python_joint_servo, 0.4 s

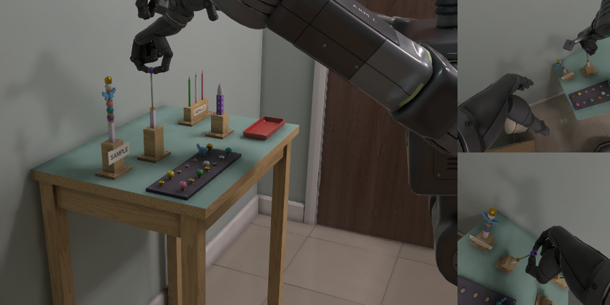R joints 107 33 -86 76 -114 78 -126, 666 -198 198, 0 0 -100, 99 -17 0, 4, tips 19 32 107, 18 58 108, 7 44 66, -10 42 59, -22 40 54. L joints 132 24 -82 90 87 -97 66, 502 54 377, 0 0 -100, -100 0 0, 96, tips 15 12 123, 21 -106 124, 4 -106 125, -13 -107 122, -28 -104 102. Torso joints 204. Camera 155 1012 507, 24 -90 -36, -96 -26 1
right.servo_j([1.872, 0.577, -1.509, 1.329, -1.990, 1.361, -2.199])
right.gripper.move(0.004)
right.move_thumb(0.019, 0.032, 0.107)
right.move_index(0.018, 0.058, 0.108)
right.move_middle(0.007, 0.044, 0.066)
right.move_ring(-0.010, 0.042, 0.059)
right.move_little(-0.022, 0.040, 0.054)
left.servo_j([2.295, 0.412, -1.436, 1.574, 1.520, -1.685, 1.156])
left.gripper.move(0.096)
left.move_thumb(0.015, 0.012, 0.123)
left.move_index(0.021, -0.106, 0.124)
left.move_middle(0.004, -0.106, 0.125)
left.move_ring(-0.013, -0.107, 0.122)
left.move_little(-0.028, -0.104, 0.102)
torso.move(0.204)

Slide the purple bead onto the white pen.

right.servo_j([1.851, 0.585, -1.518, 1.346, -2.007, 1.343, -2.181])
right.gripper.move(0.001)
right.move_thumb(0.019, 0.034, 0.106)
right.move_index(0.019, 0.055, 0.106)
right.move_middle(0.007, 0.044, 0.067)
right.move_ring(-0.010, 0.041, 0.060)
right.move_little(-0.021, 0.040, 0.054)
